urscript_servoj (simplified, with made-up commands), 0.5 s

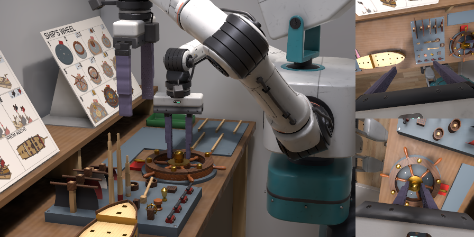R joints 111 30 -100 110 -73 85 161, 394 -91 47, -1 0 -100, 99 11 0, 38. L joints 155 46 -122 90 132 -110 39, 380 290 289, 0 0 -100, 0 -100 0, 128. Torso joints 213. Base. Camera 1 1392 584, 25 -93 -27, -97 -26 -1
right: servoj([1.9339, 0.5247, -1.7459, 1.9156, -1.2664, 1.4785, 2.8060])
right: rq_move(179)
left: servoj([2.7095, 0.8060, -2.1206, 1.5718, 2.3040, -1.9162, 0.6812])
left: rq_move(0)
set_torso([0.213])
set_base([0.000, 0.000, 0.0000])

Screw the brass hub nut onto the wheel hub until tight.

right: servoj([1.8781, 0.5285, -1.6809, 1.9152, -1.3016, 1.5302, 2.1684])
right: rq_move(180)
set_base([0.000, 0.000, 0.0002])
